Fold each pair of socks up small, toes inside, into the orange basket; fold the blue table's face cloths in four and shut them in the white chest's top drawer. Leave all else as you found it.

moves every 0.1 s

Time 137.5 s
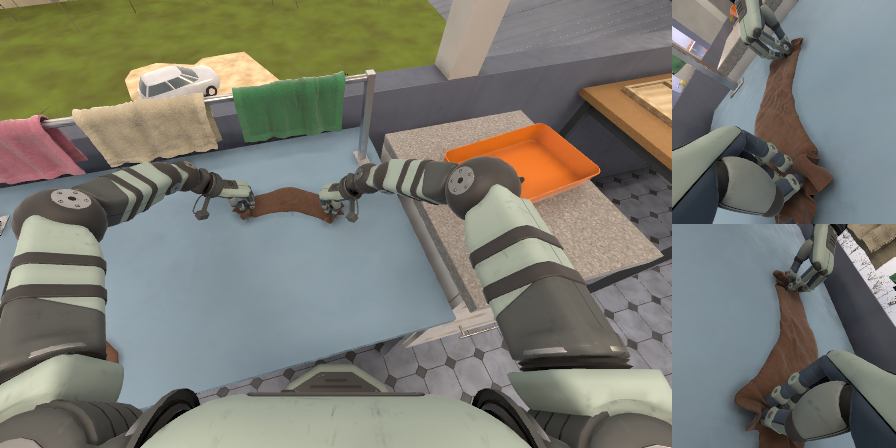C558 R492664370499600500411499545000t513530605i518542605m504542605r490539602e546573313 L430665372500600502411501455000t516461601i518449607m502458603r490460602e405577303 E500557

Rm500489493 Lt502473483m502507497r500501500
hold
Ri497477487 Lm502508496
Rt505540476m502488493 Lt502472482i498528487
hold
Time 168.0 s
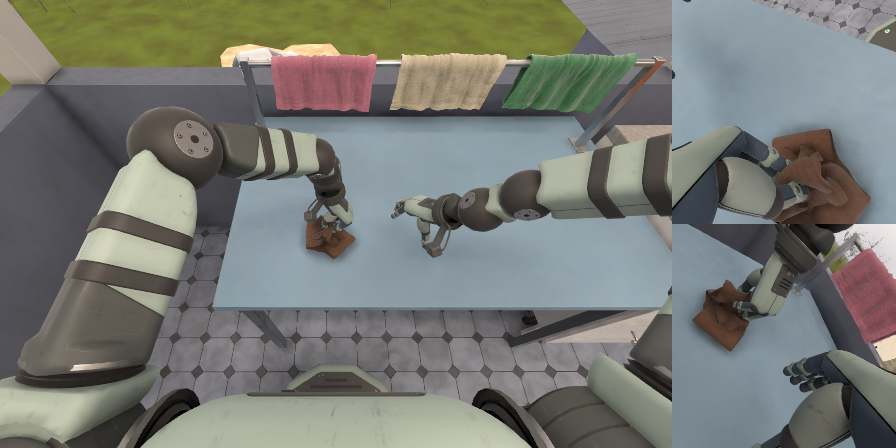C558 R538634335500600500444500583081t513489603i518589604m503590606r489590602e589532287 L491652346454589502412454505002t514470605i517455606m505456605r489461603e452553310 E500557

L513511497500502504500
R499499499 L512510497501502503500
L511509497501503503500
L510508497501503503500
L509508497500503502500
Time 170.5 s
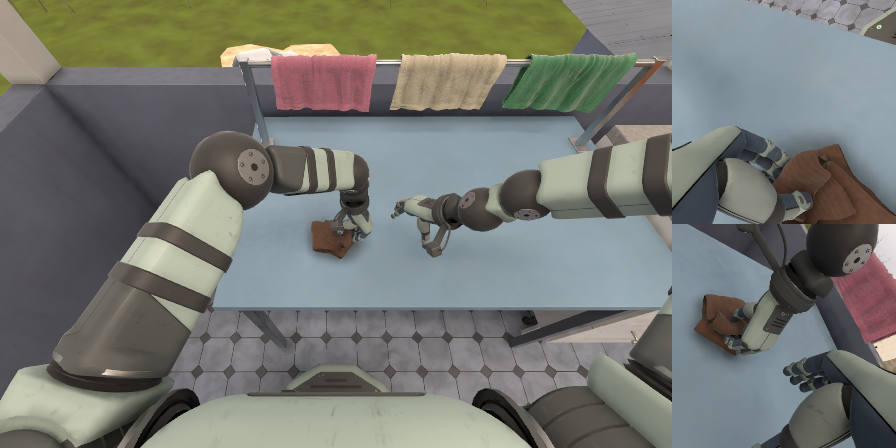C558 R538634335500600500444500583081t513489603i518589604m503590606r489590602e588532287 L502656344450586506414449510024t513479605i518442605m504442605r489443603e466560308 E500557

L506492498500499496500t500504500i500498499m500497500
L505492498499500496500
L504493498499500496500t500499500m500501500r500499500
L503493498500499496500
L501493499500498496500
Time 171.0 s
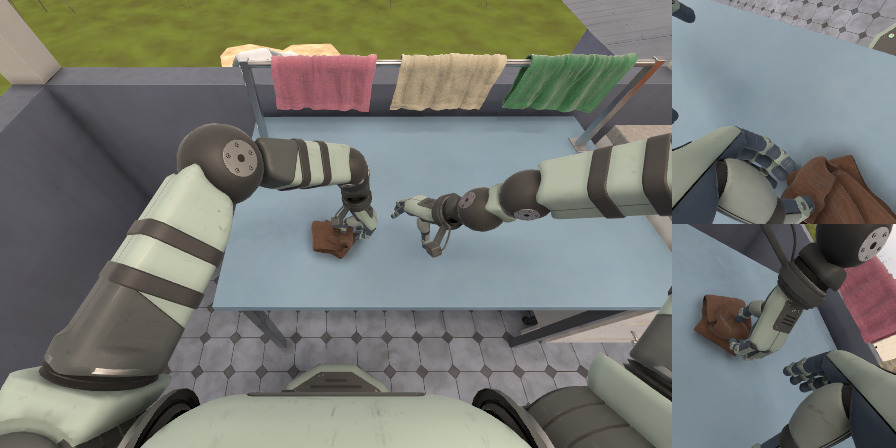C558 R538634335500600500444500583081t513489603i518589604m503590606r489590602e588532287 L505653344456590505411456509027t513480604i518441605m503441605r489441602e463557308 E500557

L500492499500498496500
L500493499500498496500
L501493499500498496500
L500493499499498496500
L500493499499499496500
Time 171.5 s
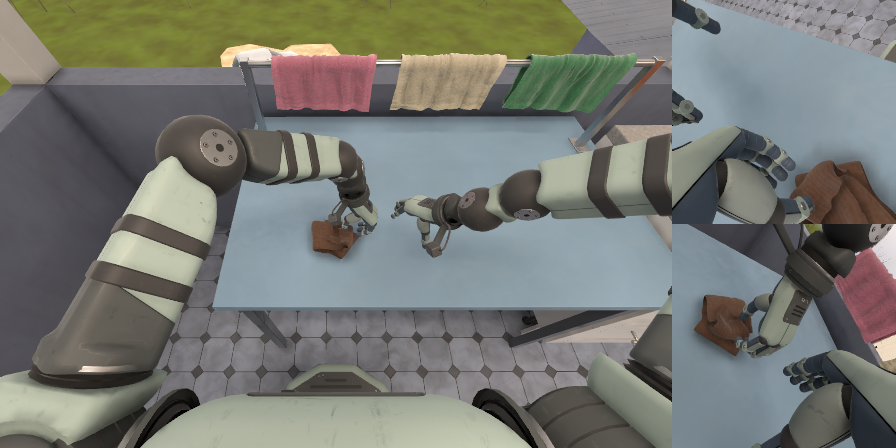C558 R538634335500600500444500583081t513489603i518589604m503590606r489590602e588532287 L506649344462593502408462506027t512480604i518441605m503441605r489441602e458555309 E500557

L500494498500499496500
L499495498500498497500
L499495499500498497500
L499495499500499497500
L499495499500499497500
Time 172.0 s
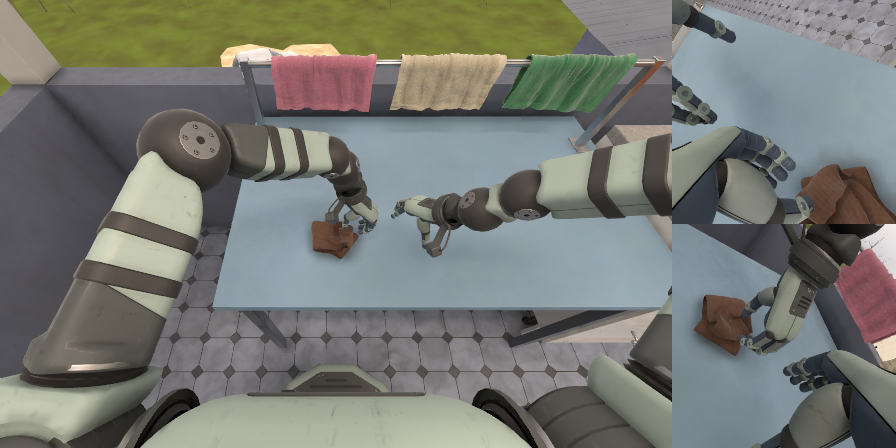C558 R538634335500600500444500583081t513489603i518589604m503590606r489590602e589532287 L507647344468595501405468504027t512480604i518441605m503441605r489441602e454554310 E500557

L499496499500499497500
L499497499
L499498499
hold
hold
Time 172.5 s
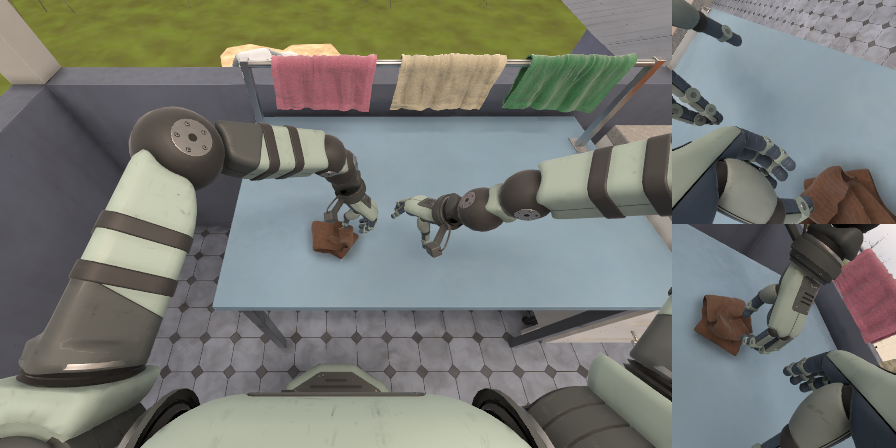C558 R538634335500600500444500583081t513489603i518589604m503590606r489590602e589532287 L507646344470595501405470504027t512480604i518441605m503441605r489441602e453553310 E500557

hold
L492494499500499496500t500504500i500496500m500496500r500496500
L486488498500498493500t500508500i500493500m500492500r500492500e471497502
L480484498500498491500t500511500i500490500m500490500r500490500
L477484498500498490500t500511500i500489500m500489500r500489500
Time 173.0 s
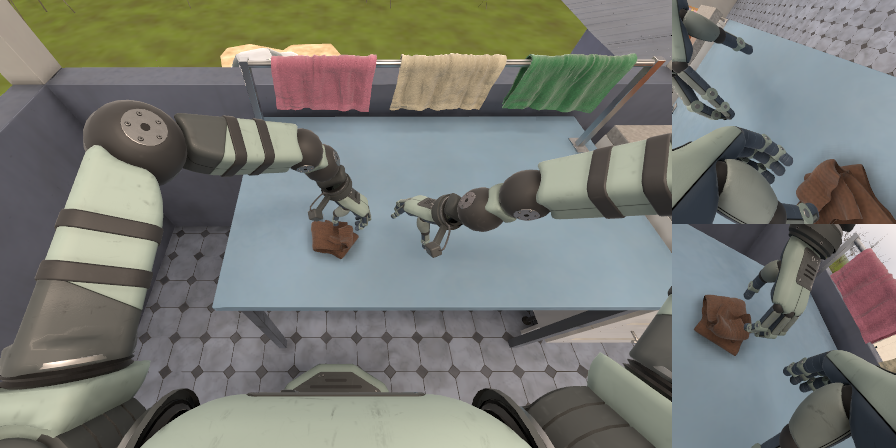C558 R538634335500600500444500583081t513489603i518589604m503590606r489590602e589532287 L501642344480598500402480501044t512489604i518432605m503432605r489432602e442552310 E500557

L474485497500497489500t500508500
L472486497500496490500
L468487496500495494500
L465488496500493497500
L463488495500492498500
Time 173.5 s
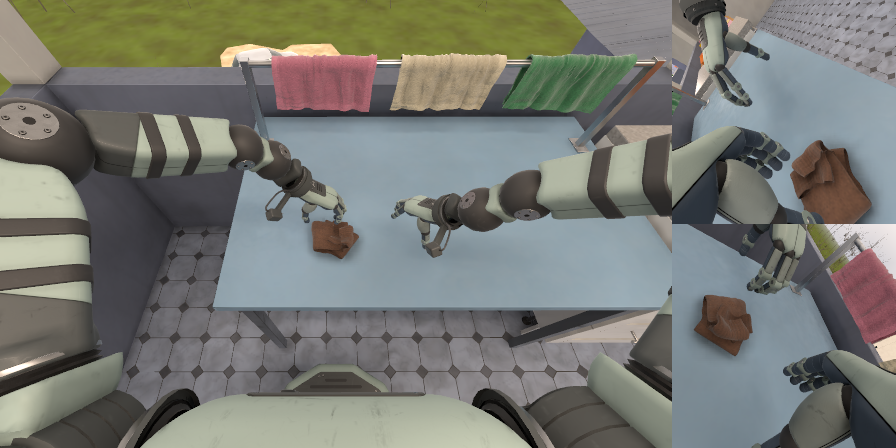C558 R538634335500600500444500583081t513489603i518589604m503590606r489590602e589532287 L486635342492600500401492491056t512495604i518426605m503427605r489426602e420548305 E500557

L460489495500493498500e462496483
L457489495501493498500e461498480
L456490494501493498500
L454491493500493498500
L454492493500493498500
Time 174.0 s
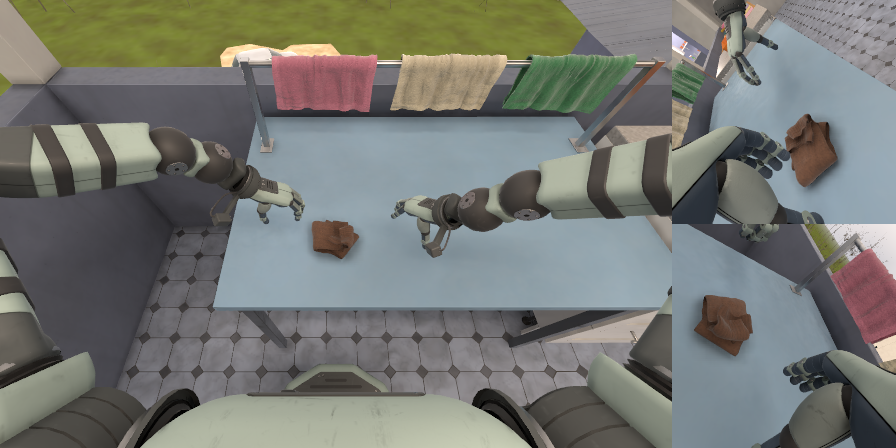C558 R538634335500600500444500583081t513489603i518589604m503590606r489590602e589532287 L463630340497600500402497478056t512495604i518426605m503427605r489426602e400546294 E500557

L454493493500493498500
L455495493500493499500
L456496494500494499500
L459497494500495499500e478507475
L462497494500495499500e481509477
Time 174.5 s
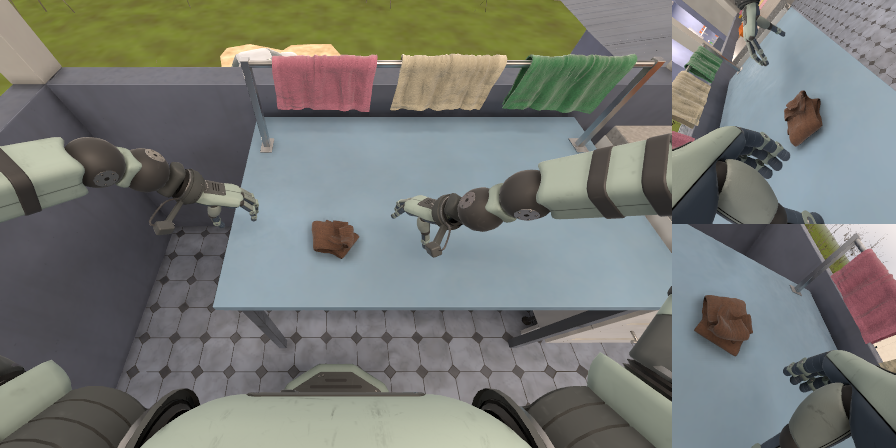C558 R538634335500600500444500583081t513489603i518589604m503590606r489590602e589532287 L440628337500600500406500467056t512495604i518426605m503427605r489426602e385547279 E500557

L468498494500496499500
L481499496
hold
L500499500
hold
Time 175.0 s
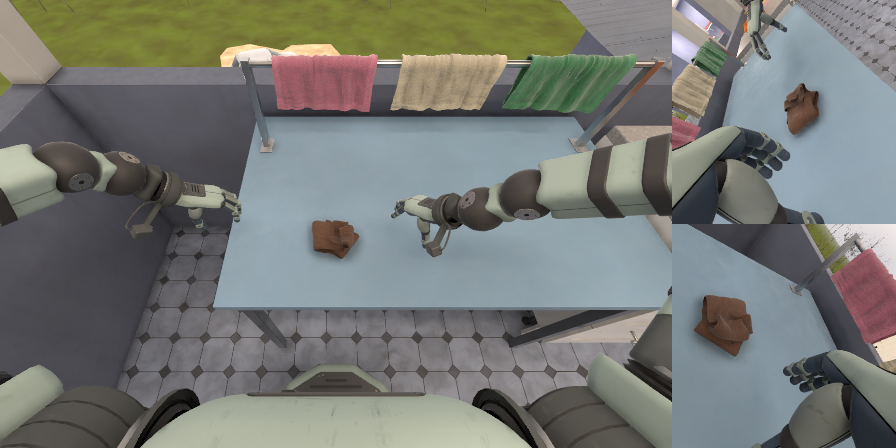C558 R538634335500600500444500583081t513489603i518589604m503590606r489590602e589532287 L433628336501600500406500465056t512495604i518426605m503427605r489426602e381549273 E500557

hold
Rt500497499i500504498m500502499
Rt500491496i500511494m500507496r500504498
Rt500485491i500515491m500512493r500512494
Rt500484488i500519487m500517489r501514491
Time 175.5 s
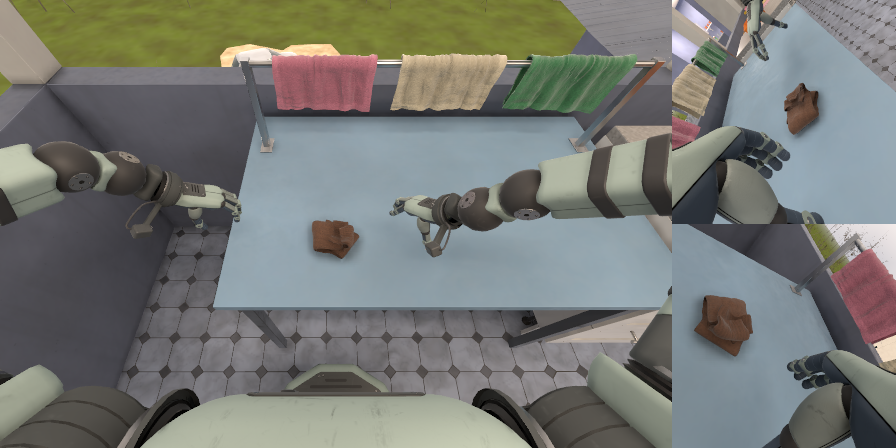C558 R538634335500600500444500583081t513478597i518598600m503599600r489597599e589532287 L433627336500600500406500465056t512495604i518426605m503427605r489426602e381549273 E500557

Rt499488490i500514489m500512491r501514490
Ri500506494m500509492
Rt500497497i500504495r500507494
Ri500502497
R499499499500501500500
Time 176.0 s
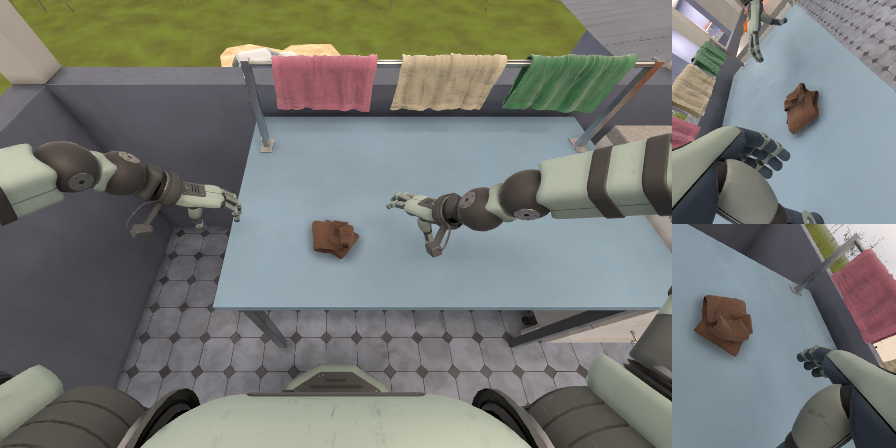C558 R538634335500600500444500583081t512469589i518610590m503610591r490610588e589532287 L433627336500600500406500465056t512495604i518426605m503427605r489426602e381549273 E500557

R492500501500504500500
R484500504500506500500
R478500506500508500500
R475501506500510500500
R473503506501511500500
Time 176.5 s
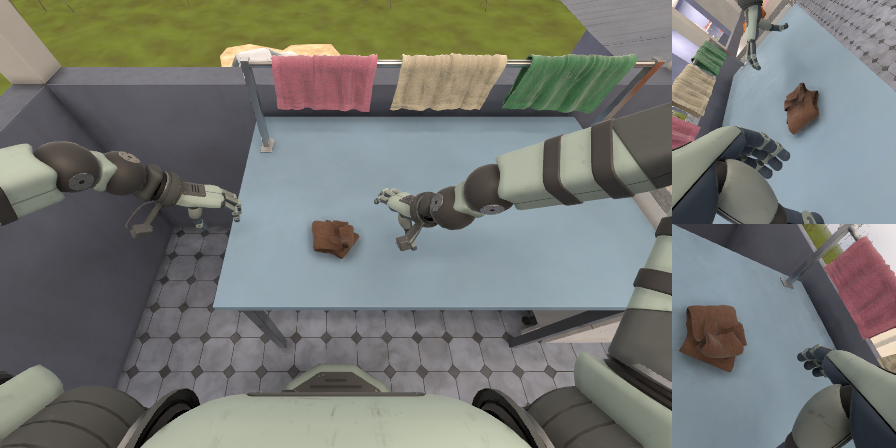C558 R528634338500600499456501590081t513469589i518610590m503611591r490611588e579530293 L433628336500600500406500465056t512495604i518426605m503427605r489426602e381549273 E500557

R473503506501511501500
R472504506500512501500
R471505506500513500500
R471506506500514500500
R471507507500514500500
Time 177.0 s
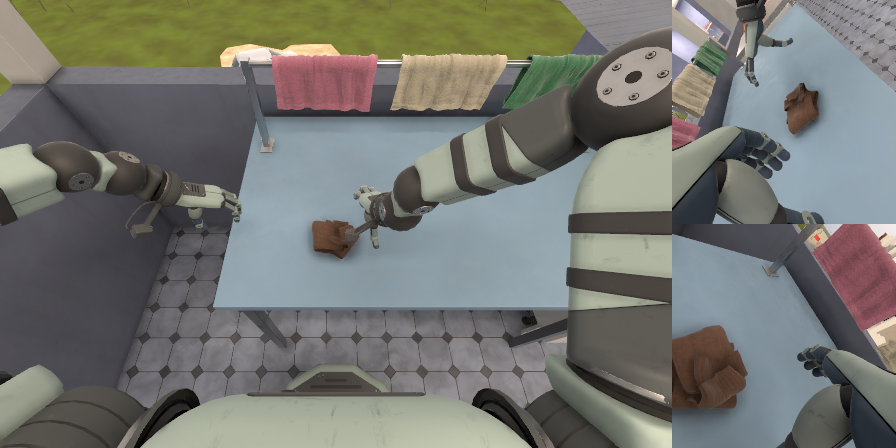C558 R513637342500600499478501598081t513469589i518610590m503611591r490611588e557531301 L433628336500600500406500465056t512495604i518426605m503427605r489426602e381549273 E500557

R470510507501513500500
R470513506501513500500
R470516506500513500500
R472520506500512500500
R479523504500511500500
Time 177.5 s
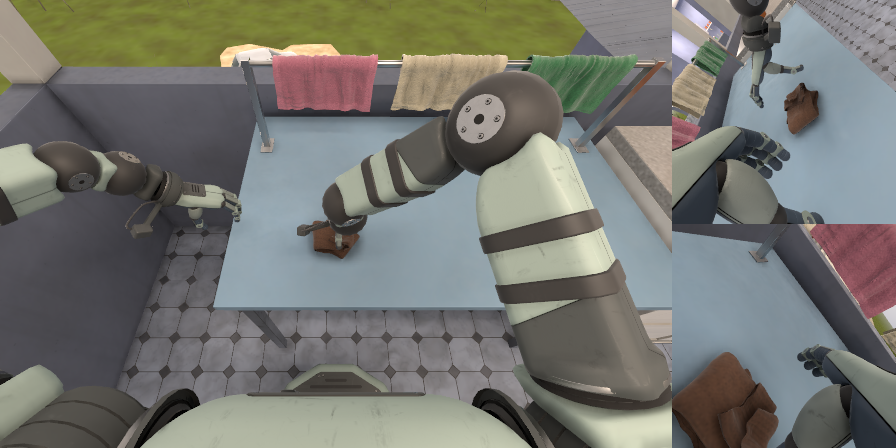C558 R497646346500600500502500600081t513469589i518610590m503611591r490611588e534541304 L433628336500600500406500465056t512495604i518426605m503427605r489426602e381549273 E500557

R487524502500510501500e479530506
R495525500501506501500e492530508
R499525499501502500500e500531509
R501525499
R502525499
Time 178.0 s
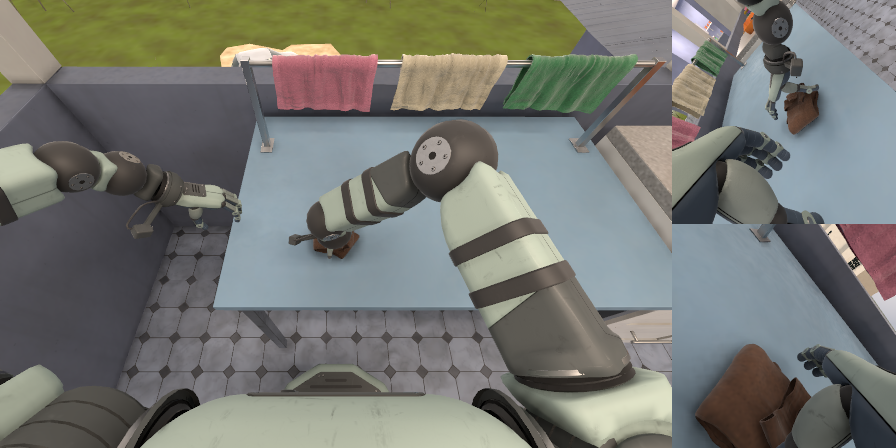C558 R494660347500600500509500600081t513469589i518610590m503611591r490611588e529556308 L433627336500600500406500465056t512495604i518426605m503427605r489426602e381549273 E500557

R501523499e502523504
R501520499e505525505
R502512499e504516503
Re501506501
hold
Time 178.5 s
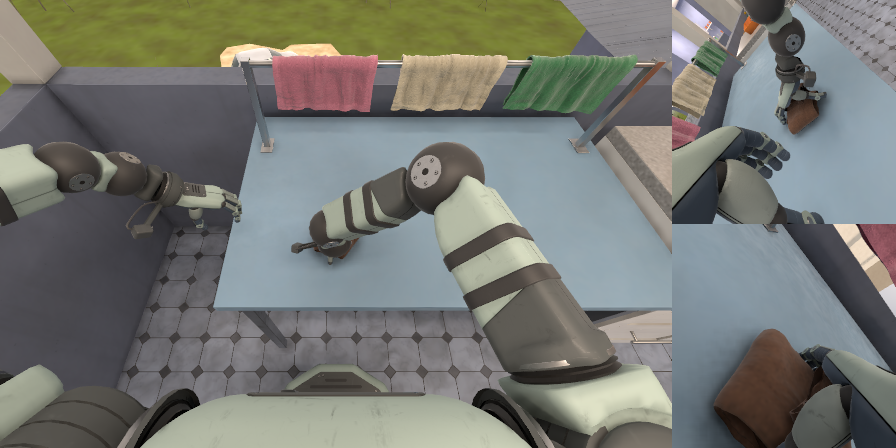C558 R494667347500600500509500600081t513469589i518610590m503611591r490611588e530565309 L433628336500600500406500465056t512495604i518426605m503427605r489426602e381549273 E500557

hold
hold
Rt500503503i500497503m500497503r500497503
R501498499t500505504i500495504m500495504r500495504
R501497499i500495504m500495504r500495504
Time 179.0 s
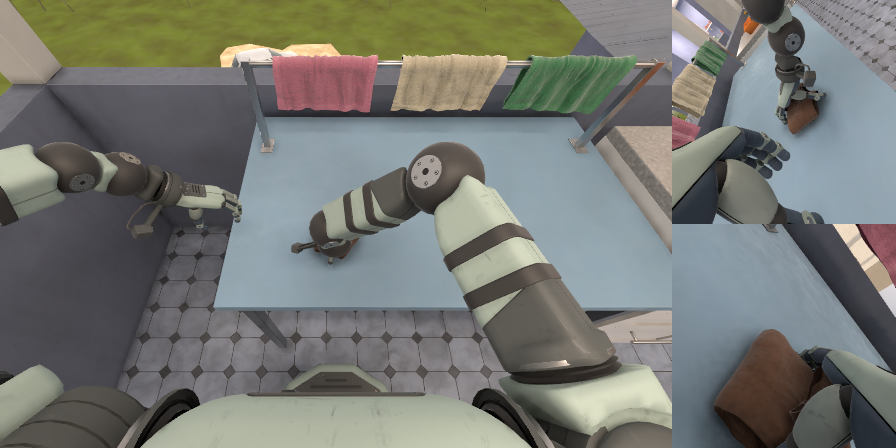C558 R494667347500600500509500600081t513472592i518606593m503607594r490607591e530565309 L433628336500600500406500465056t512495604i518426605m503427605r489426602e381549273 E500557

R501496499t500503502i500494504m500495504r500495504
Rt500502502i500495504m500495504r500495504
R501497499i500496504m500495504r500495504
R501497499t500502501i500496503m500495503r500495504
R501497500t500503502i500493504m500495503r500495504
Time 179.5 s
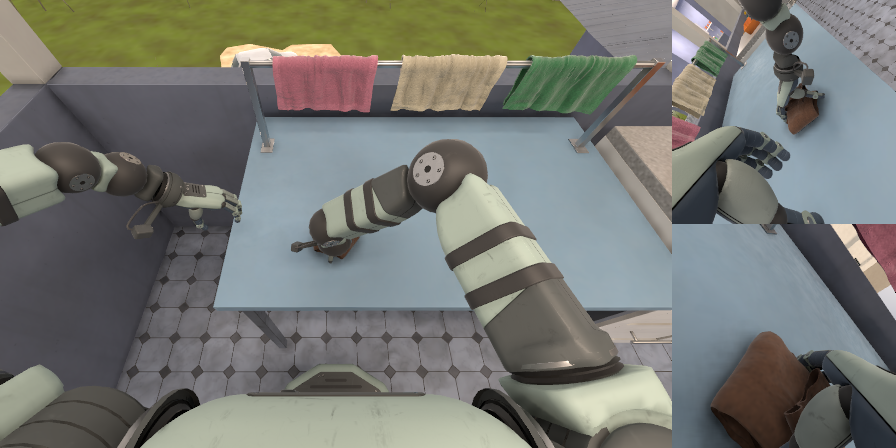C558 R495666347500600500509500600081t513475594i518599599m503600599r490600597e531564309 L433628336500600500406500465056t512495604i518426605m503427605r489426602e381549273 E500557

Ri500492504m500495503r500494504
R500498499m500496503r500493504
R500498499t500502502i500495503m500496503r500493503
R501498499t500503502m500495503r500493502
Rt500505503i500496503m500495503r500494501
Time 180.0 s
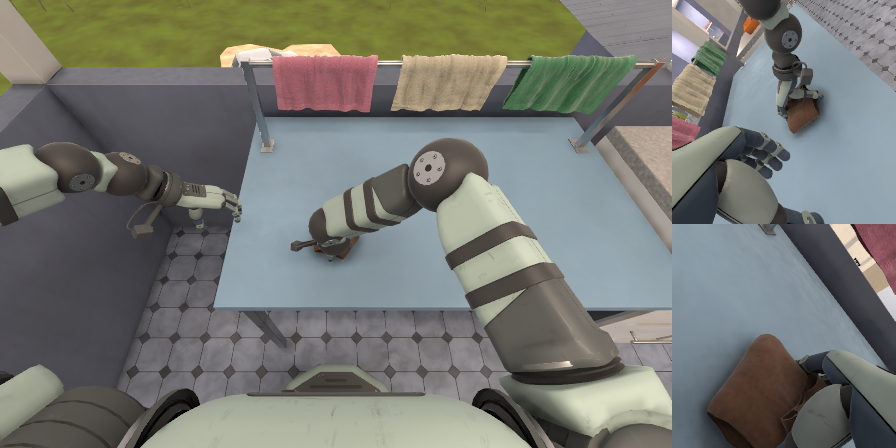C558 R494665347500600500509500600081t513480598i518591603m503593604r490589602e531563309 L433628336500600500406500465056t512495604i518426605m503427605r489426602e381549273 E500557

Rt500505503i500495502m500494502
R501499499t500505503i500495502m500494501r499495500
Rt500505502i500495501m500494500r499495500
Rt500507503i500495500m500495500r500495500
Rm500495500r500494500
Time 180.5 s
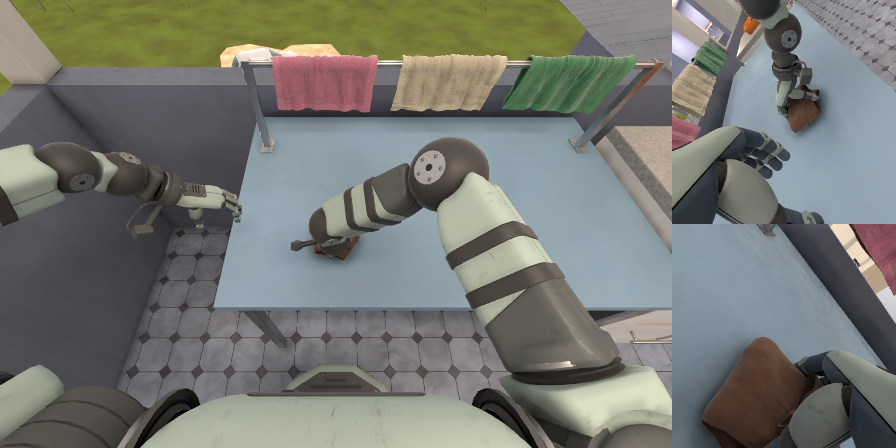C558 R494665347500600500509500600081t513488603i517584605m503585605r489582602e531563309 L433628336500600500406500465056t512495604i518426605m503427605r489426602e381549273 E500557

Rt500504502i500494500m500494500r500494500
Rt500504501i500494500r500494500
Ri500494500m500494500r500494500
Rt500504501i500494500m500494500r500494500
Rt500505501i500493501m500494501r500495500
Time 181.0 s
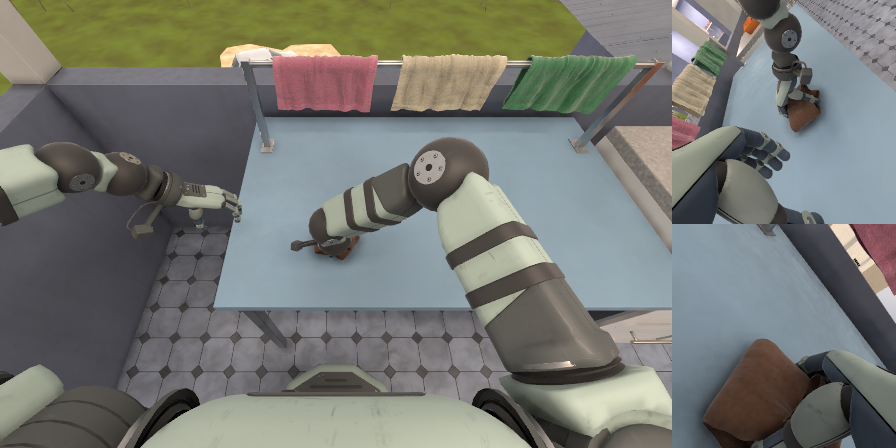C558 R494665347500600500509500600070t513494604i517575605m504578605r489572602e531563309 L433628336500600500406500465056t512495604i518426605m503427605r489426602e381549273 E500557

Ri500493500m500494500r500495500
Rt500498499r500495500
Rt500499500i500495500m500495500r500495500
Rt500503500i500495500m500495500r500495500
Rt500506500i500495500m500495500r500495500
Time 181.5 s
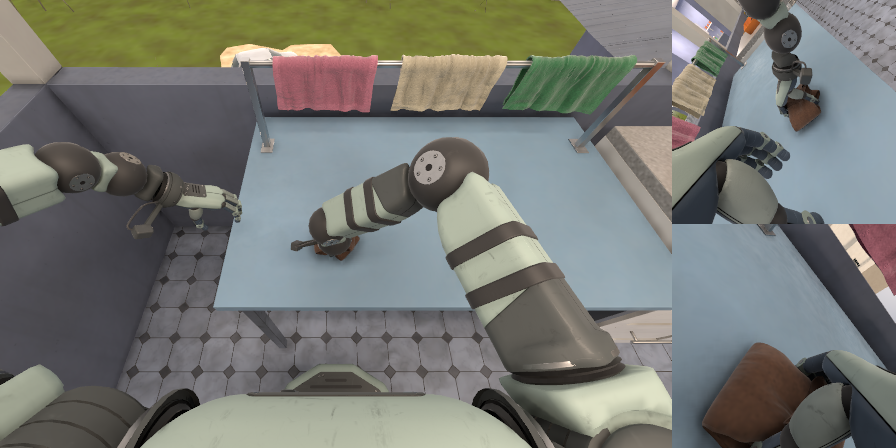C558 R494665347500600501509499600061t513496605i517568605m504572605r489565602e531563309 L433628336500600500406500465056t512495604i518426605m503427605r489426602e381549273 E500557

Ri500495500m500495500r500495500
Rt500505500i500495500m500495500r500495500
Rt500506500i500495500m500495500r500495500
Rt500506500i500495500m500495500r500495500
Rt500506500i500495500m500496500r500495500
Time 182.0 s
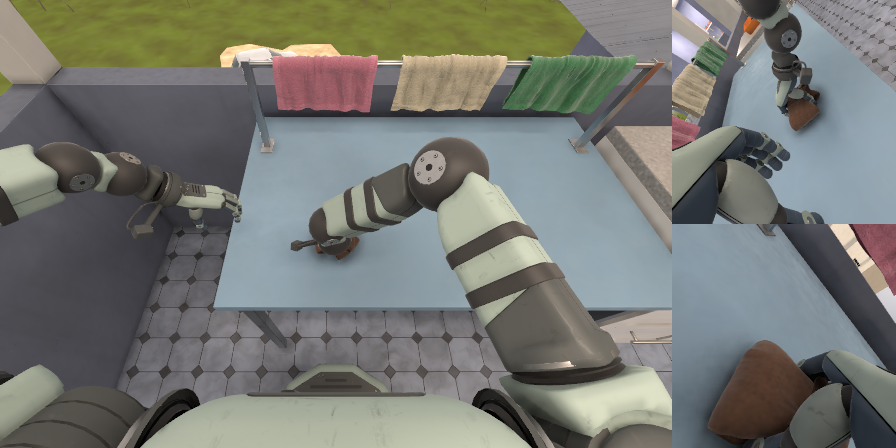C558 R494665347500600501509499600048t513504604i517564605m504564605r489558602e531563309 L433628336500600500406500465056t512495604i518426605m503427605r489426602e381549273 E500557

Rt500506500i500495500m500496500r500495500
Rt500507500i500495500m500496500r500495500
Rt500506500i500495500m500496500r500495500
Rt500506500i500494500m500496500r500495500
Rt500507500i500494499m500496500r500495500
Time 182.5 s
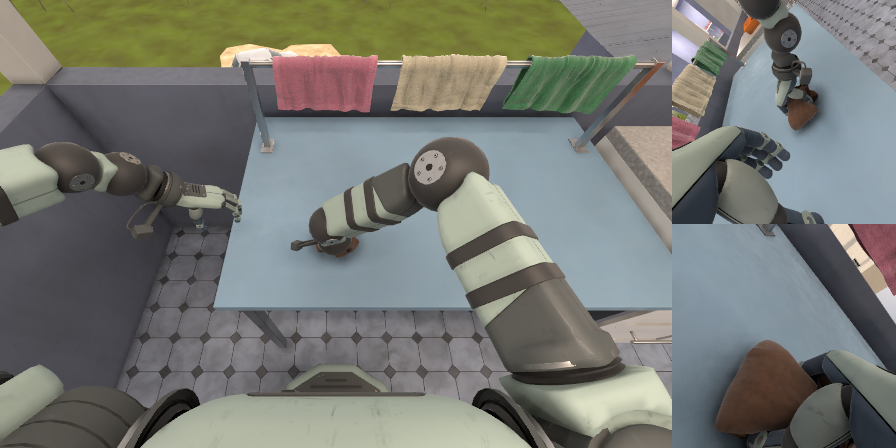C558 R494665347500600501509499600035t512511604i517559606m504558605r489551602e531563310 L433628336500600500406500465056t512495604i518426605m503427605r489426602e381549273 E500557

Ri500493499m500496500r500495500
Rt500506500i500494500m500496500r500495500
Rt500506500m500496500r500494500
Rt500506500i500494500m500496500r500494500
Rt500507500i500493499m500496500r500494499
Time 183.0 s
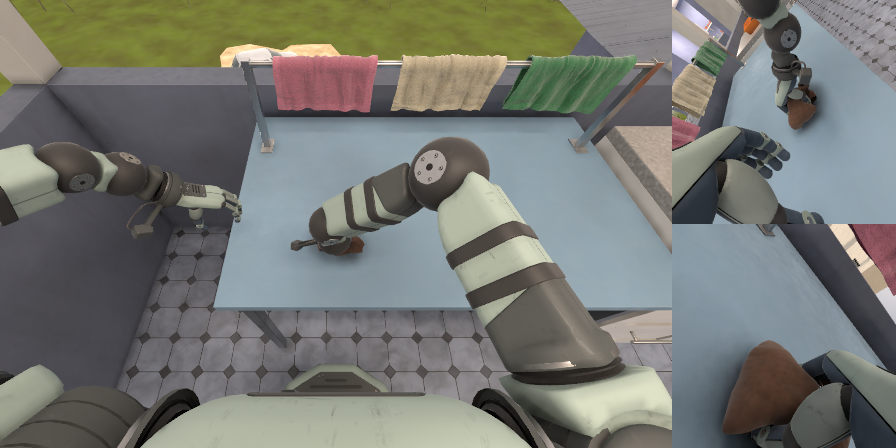C558 R494665347500600501509499600024t512517605i517554606m504552605r489543603e531563310 L433628336500600500406500465056t512495604i518426605m503427605r489426602e381549273 E500557

R501498498t500507500i500492499m500496500r500494499
R501489498t501508499i500493499m500496500
R501478499t501508499i500493499m500496500
R502471499t501508499i500493499m500496500
R503468499t500502500m500495500
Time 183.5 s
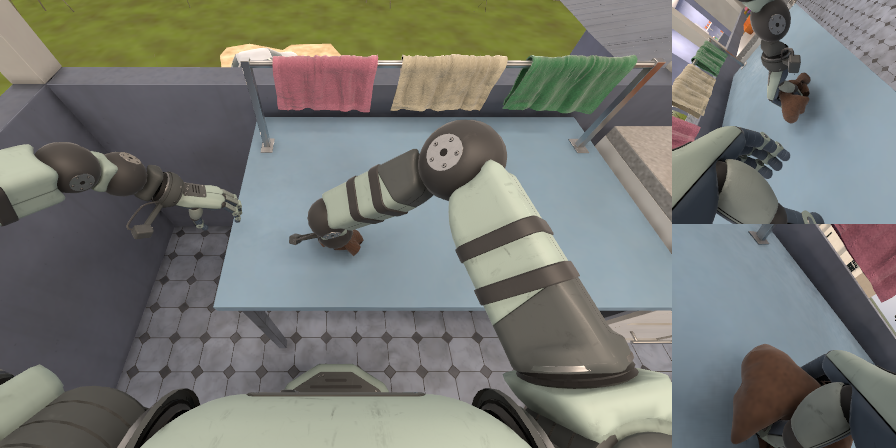C558 R495656347500600500509500600013t512521605i518547606m504546605r489539602e532557309 L433628336500600500406500465056t512495604i518426605m503427605r489426602e381549273 E500557

R505467500i500497499m500495500
R508466501500499500500i500499499m500495500
R515465503501499500500m500495500
R523464506501499500500t501507499i500498499m500499499
R530465509501499500500t501513498i499494499m500498498e534476493
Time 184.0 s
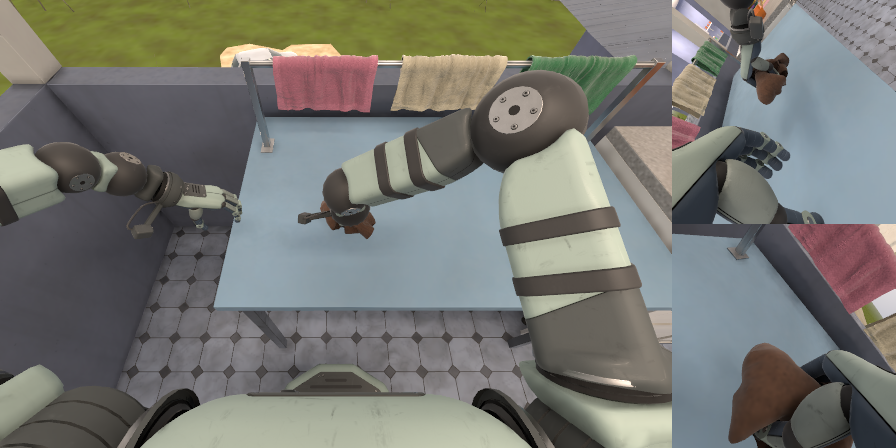C558 R502637349500600502507498600013t512520605i518547605m504543606r489539602e541542306 L433628336501600500406500465056t512495604i518426605m503427605r489426602e381549273 E500557

R534468510501498500500t501518496i499491497m500496497e538479492
R535474509t502519494i499490496m500495497e536483491
R535478509501499500500t502519495i499490496m500494497e534487491
R535482509501498500500t502518495
R536484509501498500500
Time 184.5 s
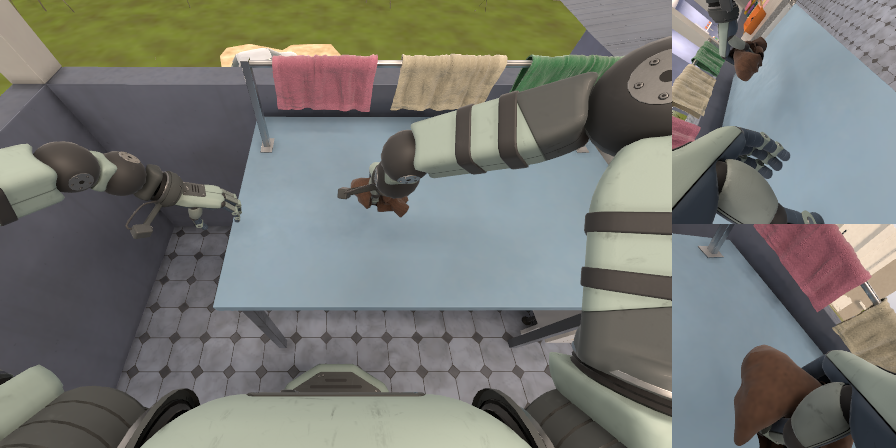C558 R520625354500600503504497600009t512523605i517545605m502543606r489539602e561532301 L433628336501600500406500465056t512495604i518426605m503427605r489426602e381549273 E500557

R537487508
R536489507501499500500t502518495
R535491507501498500500
R533493506501498500500
R530496506501499500500
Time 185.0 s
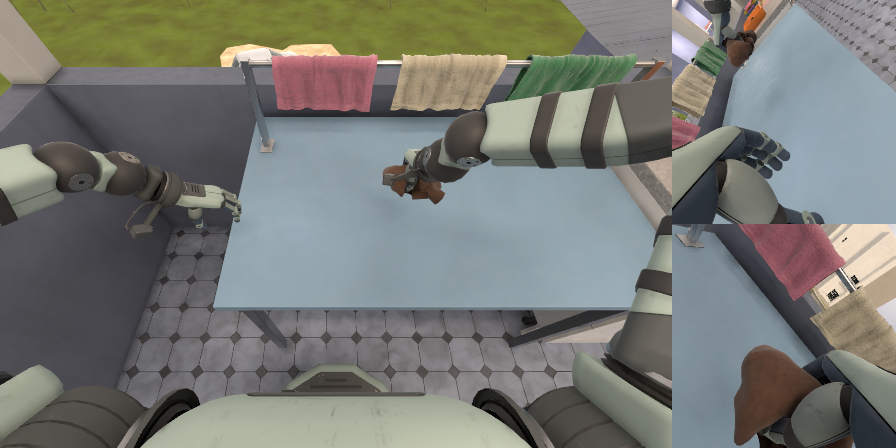C558 R538620358500600505501495600009t512523605i517545605m502543606r489539602e577530294 L433628336500600500406500465056t512495604i518426605m503427605r489426602e381549273 E500557

R525498505
R515499502
R505499500
hold
hold
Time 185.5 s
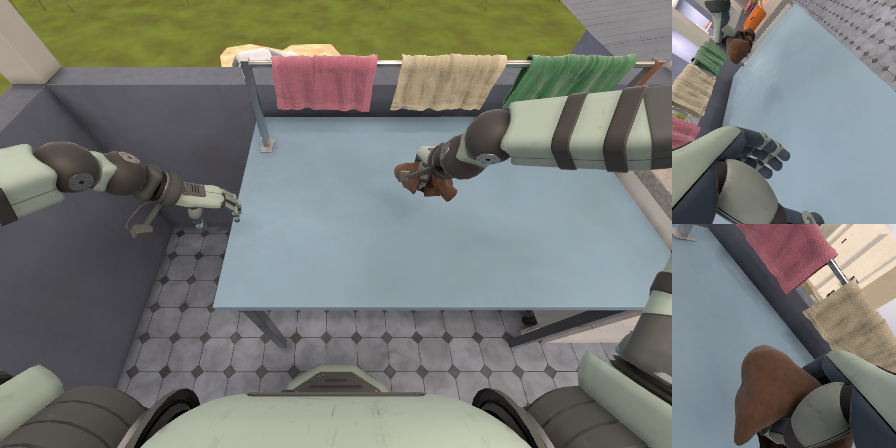C558 R544620360500600505501495600009t512523605i517545605m502543606r489539602e582531292 L433628336500600500406500465056t512495604i518426605m503427605r489426602e381549273 E500557

hold
hold
hold
hold
hold
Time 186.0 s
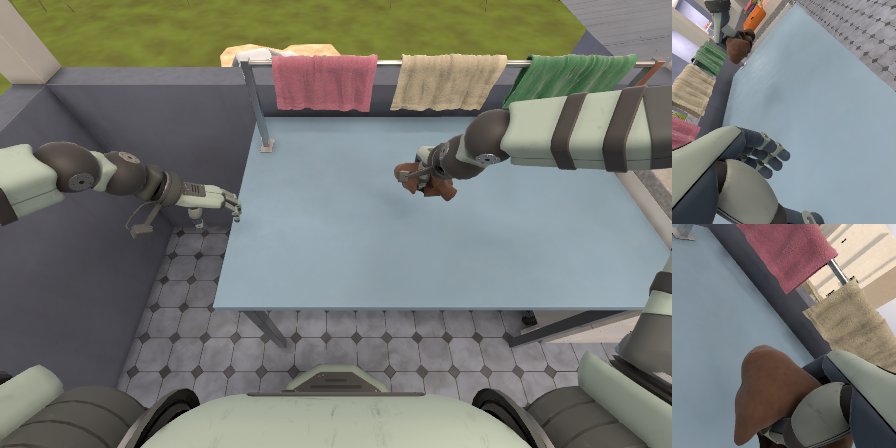C558 R543620360500600505501495600009t512523605i517545605m502543606r489539602e582531292 L433628336500600500406500465056t512495604i518426605m503427605r489426602e381549273 E500557

hold
hold
hold
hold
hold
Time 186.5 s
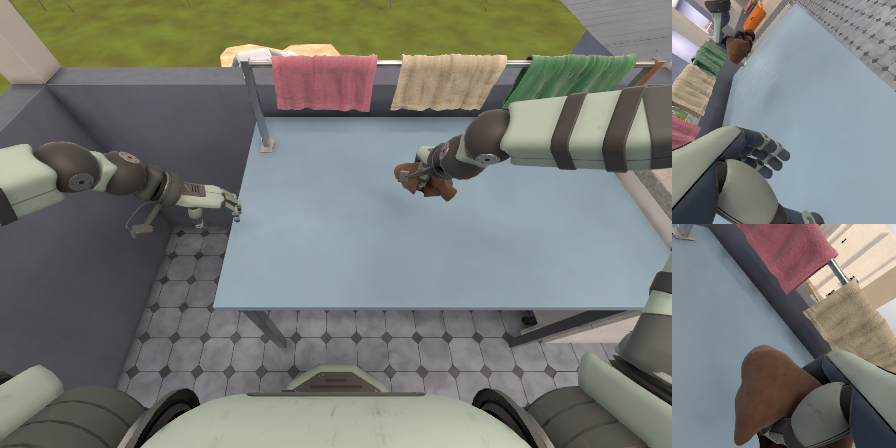C558 R543620360500600505501495600009t512523605i517545605m502543606r489539602e582531292 L433628336500600500406500465056t512495604i518426605m503427605r489426602e381549273 E500557

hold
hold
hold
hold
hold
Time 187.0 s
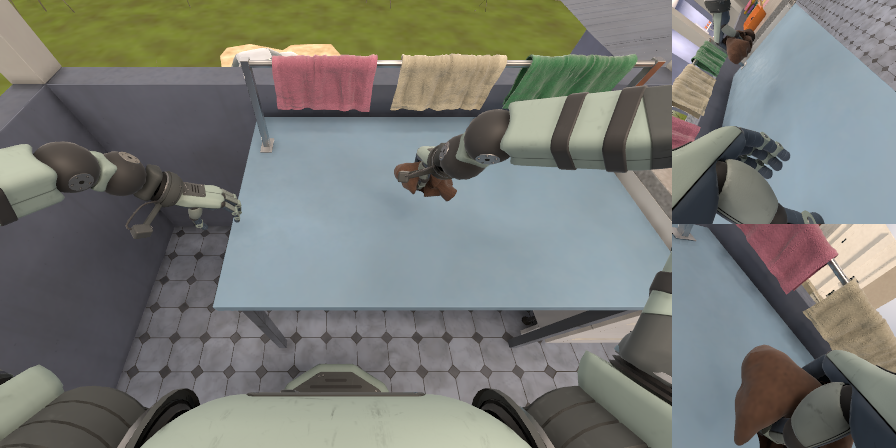C558 R543620360500600505501495600009t512523605i517545605m502543606r489539602e582531292 L433628336500600500406500465056t512495604i518426605m503427605r489426602e381549273 E500557

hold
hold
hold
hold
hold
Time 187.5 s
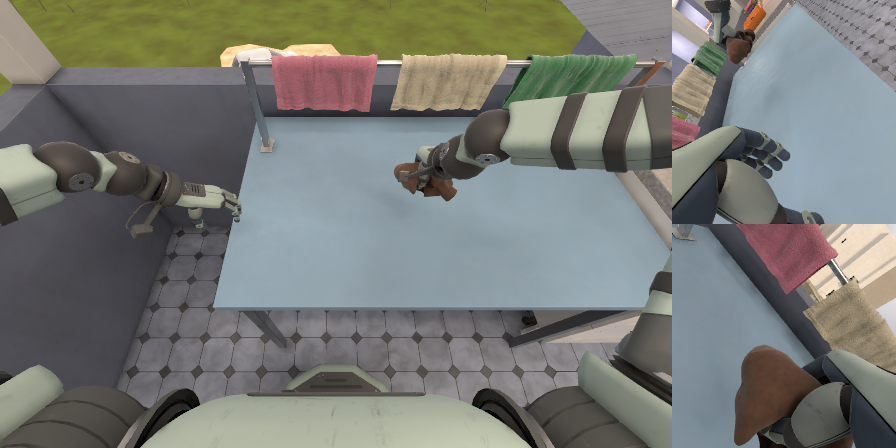C558 R543620360500600505501495600009t512523605i517545605m502543606r489539602e582531292 L433628336500600500406500465056t512495604i518426605m503427605r489426602e381549273 E500557

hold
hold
B500499500
B500496500
B500490500
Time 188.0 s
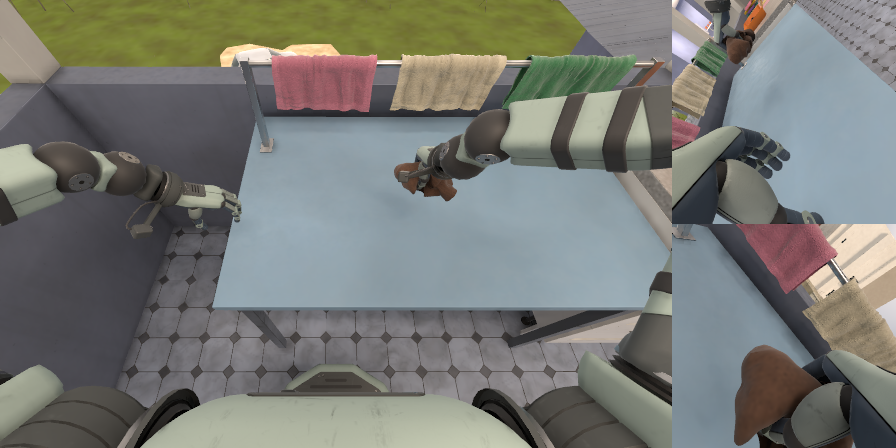C558 R544620360500600505501495600009t512523605i517545605m502543606r489539602e582531292 L433628336501600500406501465056t512495604i518426605m503427605r489426602e381549273 E500557

B500484500
R504500499501500500500 B500479500
B500474500
B500468500
B500463501
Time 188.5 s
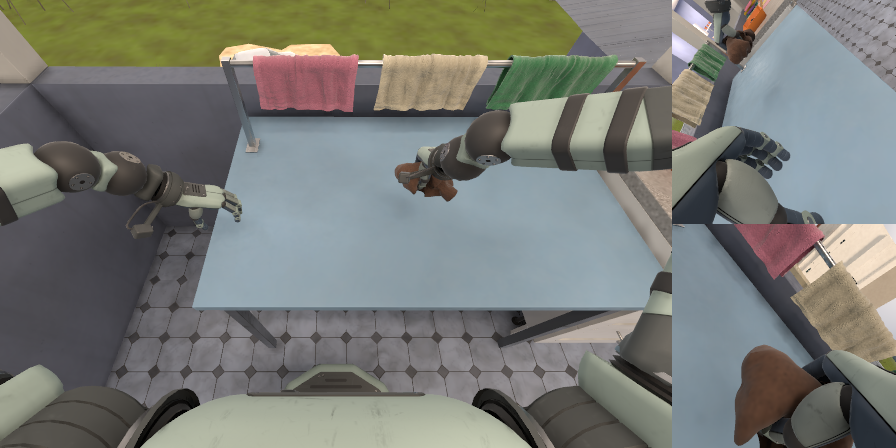C558 R544620360500600506501494600009t512523605i517545605m502543606r489539602e581531292 L433628336501600500406500465056t512495604i518426605m503427605r489426602e379549273 E500557

B500459501
B500455500
B500451500
B500446500
B500442500
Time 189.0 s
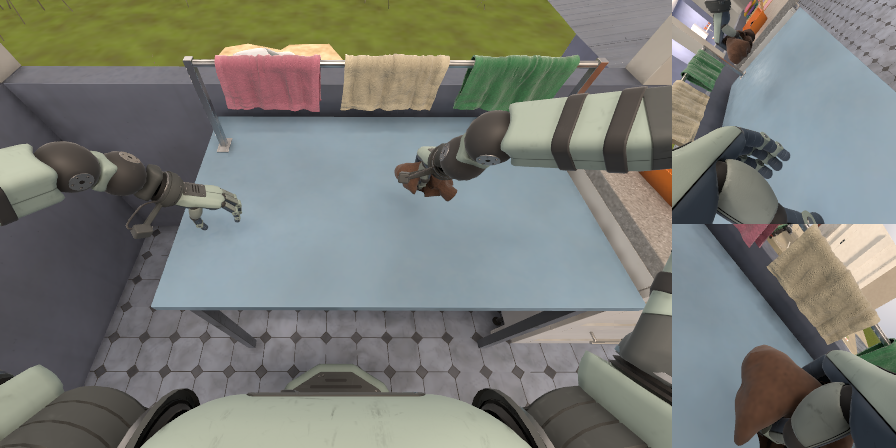C558 R544620360500600506501494600009t512523605i517545605m502543606r489539602e579531292 L433628336501600500406501465056t512495604i518426605m503427605r489426602e378549273 E500557

B500439500
B500437501
B500434501
B499431501
B499429500
